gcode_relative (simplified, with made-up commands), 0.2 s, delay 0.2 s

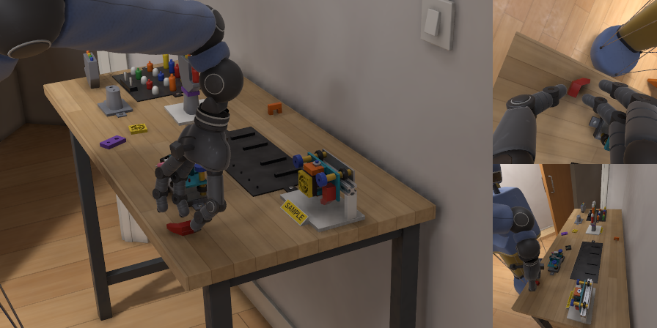R 590 -338 40, -30 1 -95, -53 83 17, 42, tips 0 -26 177, 15 52 178, -15 25 178. Base. Camera 450 -1667 759, 17 89 -42, 98 -21 -5

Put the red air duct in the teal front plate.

G91 G1 X-0.1 Y0.2 Z-1.9 A0.0 B0.0 C0.0 S41.9
